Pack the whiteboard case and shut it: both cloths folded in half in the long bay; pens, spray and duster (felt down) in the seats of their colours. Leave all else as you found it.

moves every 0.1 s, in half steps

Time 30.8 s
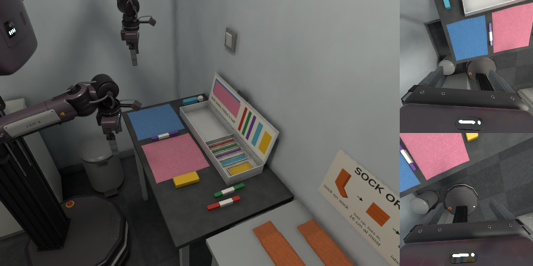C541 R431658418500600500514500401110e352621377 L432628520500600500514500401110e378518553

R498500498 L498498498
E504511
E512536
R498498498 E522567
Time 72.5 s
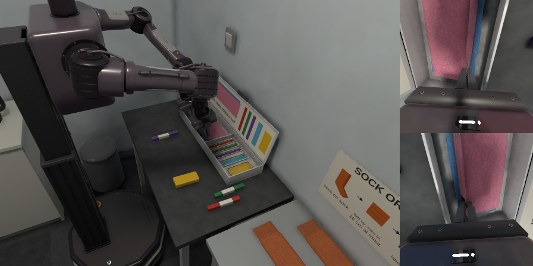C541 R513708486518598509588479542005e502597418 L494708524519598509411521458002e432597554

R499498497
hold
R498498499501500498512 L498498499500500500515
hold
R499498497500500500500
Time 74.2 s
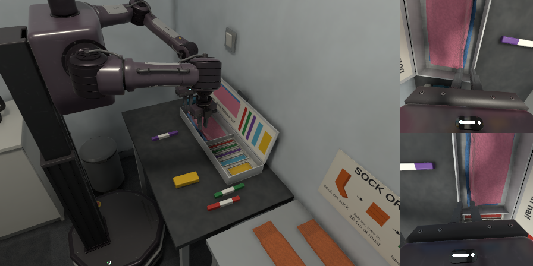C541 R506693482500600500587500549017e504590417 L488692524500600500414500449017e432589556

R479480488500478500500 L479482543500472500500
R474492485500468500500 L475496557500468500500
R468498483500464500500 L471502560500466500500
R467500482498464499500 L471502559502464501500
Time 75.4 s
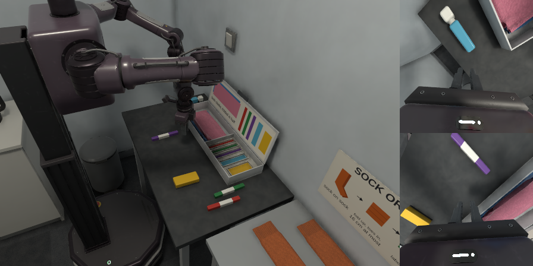C541 R486692471500600500527500596017e505582412 L471692564500600499477499403017e406589571

R466502479500466500500 L472500558502466501500
R466502479500466500500 L472502558500464500500
R467500480500464500500 L474500559501464498500
R467502480500464500500 L473500560503466499500e487500505
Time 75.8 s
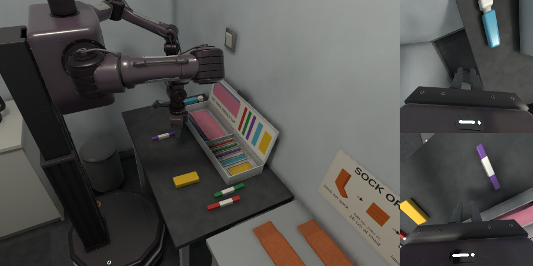C541 R479693467500600500499500600017e505581412 L465693578500600500504500400017e399590573

R465502481500466500500 L472502558500466500500e492496503
R465502481500466500500 L472500558500464500500e490502502
R466502479500466500500 L472500558502464501500
R466502479500466500500 L473500556502466501500
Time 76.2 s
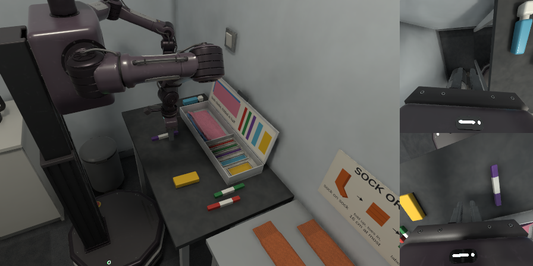C541 R471694463500600500473500596017e505580413 L459694592500600500531500405017e396590574

R469502481500466500500 L477500547500472500500
R473502483500470500500 L482500533500480500500
R484500488500484500500 L490498517500488500500
hold
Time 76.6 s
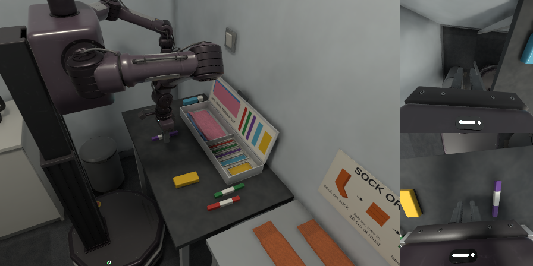C541 R466694461500600500457500590017e504580415 L456694598500600499544500410017e395591574

hold
hold
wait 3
L500496496
hold
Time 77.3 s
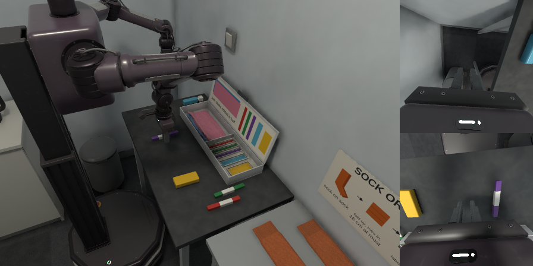C541 R467694461500600500457500590017e504580415 L456694598500600500543500410017e395591574

hold
hold
B501497500
B503487500
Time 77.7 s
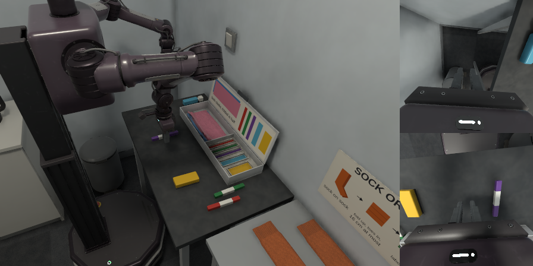C541 R467694460500600500457500590017e505580414 L457694598500600499543499410017e395591574

B507473500
B511460500
B513451499
B514445499
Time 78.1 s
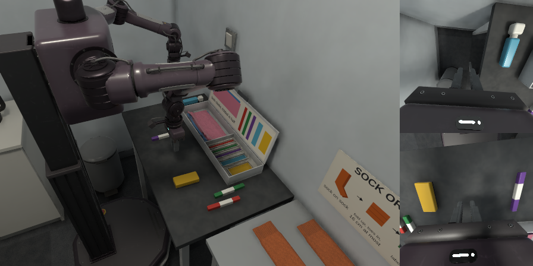C541 R480694445500600500457500590017e516580401 L470694582500600500543500410017e406591561

B515444500
R494498504500498500500 B514447500
B512453500
R495498502 B510463500
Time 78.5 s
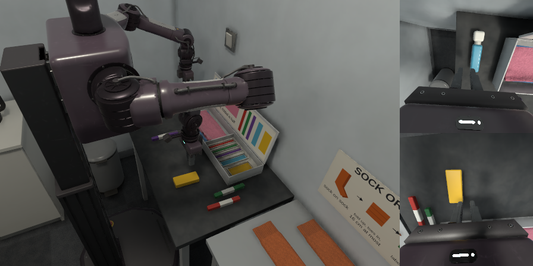C541 R495694427500600500456500590017e531580383 L485694564499600500543500410017e422591542

B507474500
B503488500
hold
hold
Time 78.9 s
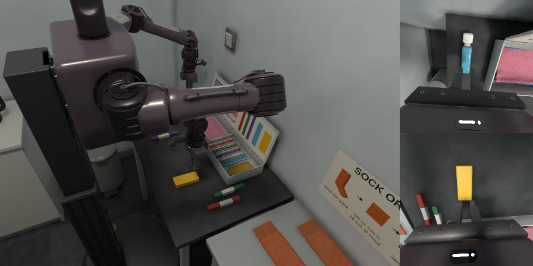C541 R498694423500600500456500590017e536580377 L488694561500600500543500410017e426591537

hold
hold
hold
hold
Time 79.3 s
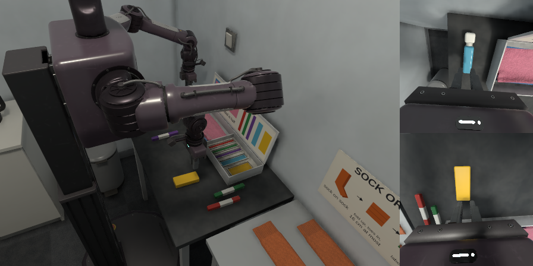C541 R498694423500600500456500590017e536580377 L488694561500600500543500410017e426591537

hold
hold
hold
R494506495500502500540
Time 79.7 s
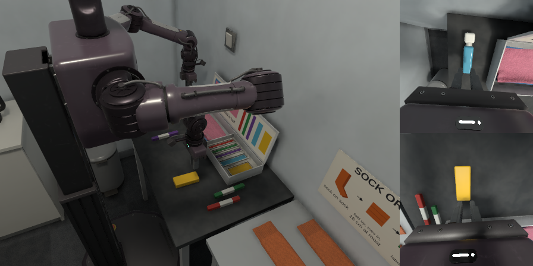C541 R498694424500600500457500590017e536580377 L488694561500600499543500410017e426591537

R490514489500504500540
R488518488500504500540
R487518489500504500540
R487516489500504500540
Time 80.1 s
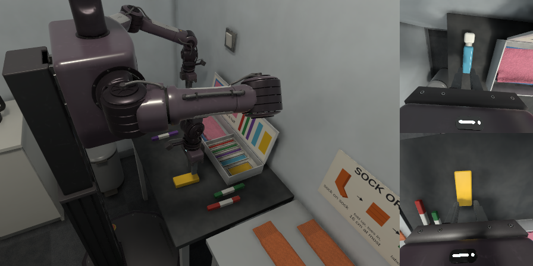C541 R496698421500600500460500591041e536583378 L488694561500600500543500410017e426591537

R487516489500502500530
R487516489500502500500
R489516490501504498500
R489516490503504499500
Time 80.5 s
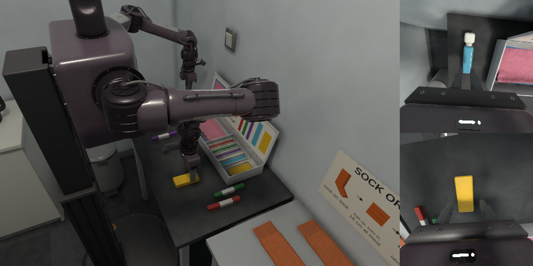C541 R493702420500600500462500592064e536587379 L488694561500600500543500410017e426591537

R489518490502504501500e502526487
R493522492e498538486
R495528493e497534492
R497528496e496526498
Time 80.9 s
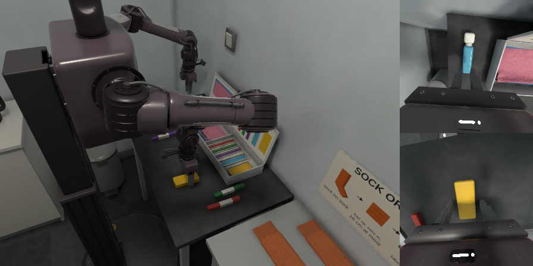C541 R492707418500600500463500593064e535593376 L488694561500600500543500410017e426591537

R499526497e495528496 L499498497
R499516497e496522494
hold
hold
hold
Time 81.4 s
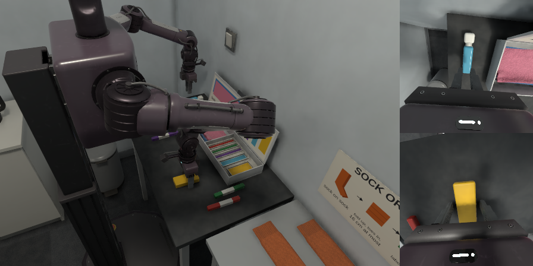C541 R492710419500600500463500593064e535597375 L488694561500600500543500410017e426591537

R499500497500502500473
hold
R499500497500500500500
hold
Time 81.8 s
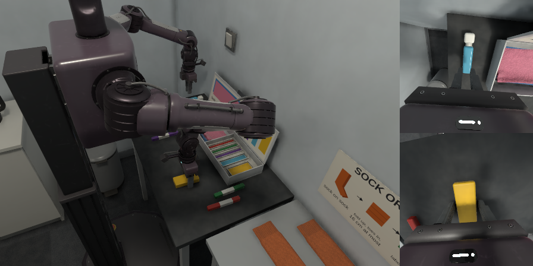C541 R492711418500600500464500593050e535598375 L488694561500600500543500410017e426591537

hold
hold
hold
hold
R498486499500504500500
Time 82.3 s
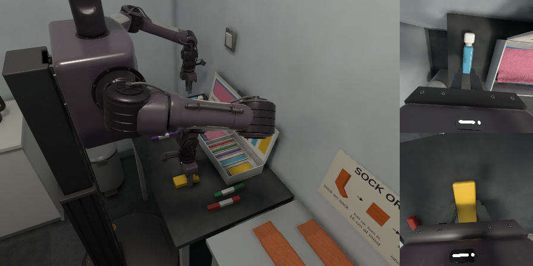C541 R492710418500600500464500593043e535598375 L488694561500600500543500410017e426591537

R498466499500512500500
R501450498500520500500
R505438498500526500500
R510444498500528500500
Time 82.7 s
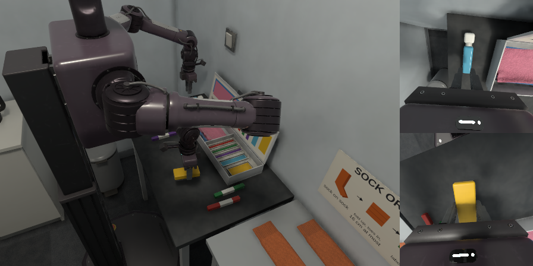C541 R493699419500600500480500598043e536593372 L488694561500600500543500410017e426591537

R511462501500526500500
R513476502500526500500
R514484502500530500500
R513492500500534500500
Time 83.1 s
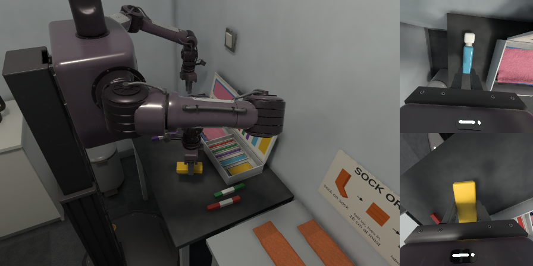C541 R496694420500600500502500600043e537590369 L488694561500600500543500410017e427591537

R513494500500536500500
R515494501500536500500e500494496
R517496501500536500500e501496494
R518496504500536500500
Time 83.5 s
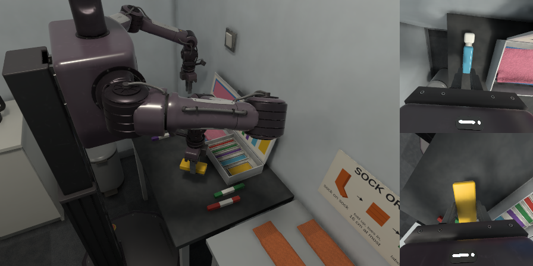C541 R499693420500600500530500595043e537590367 L488694561500600500543500410017e426591537

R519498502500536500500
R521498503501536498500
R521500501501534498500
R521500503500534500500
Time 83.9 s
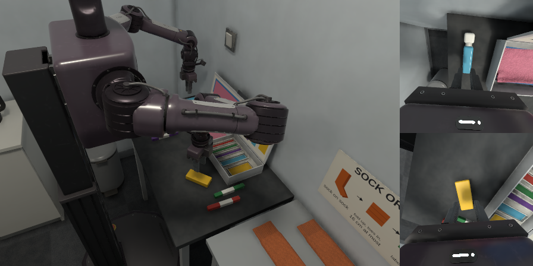C541 R504693421500600500555500584037e537591364 L488694561500600500543500410017e426591537

R514498502500528500500
hold
hold
R500510496500496500527
